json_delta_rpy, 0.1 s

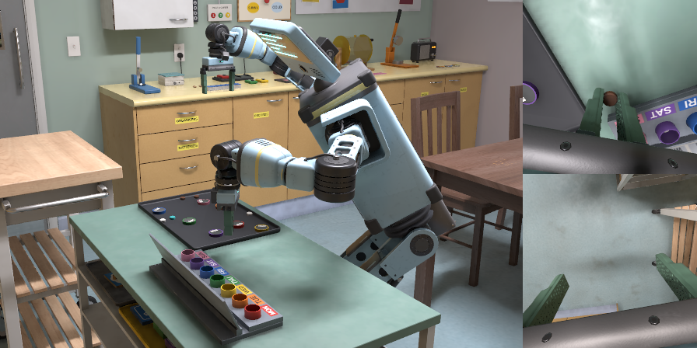R 524 -342 335, 1 0 -100, 76 65 1, 110. L 401 427 80, 0 0 -100, 2 100 0, 17. Base. Camera 223 1935 702, 6 -95 -29, -100 -6 0

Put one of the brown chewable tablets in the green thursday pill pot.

{"left": {"position": {"x": 0.6, "y": 24.6, "z": -0.8}, "rotation": {"roll": 0.0, "pitch": -0.1, "yaw": -1.3}, "grip": 0.12}}
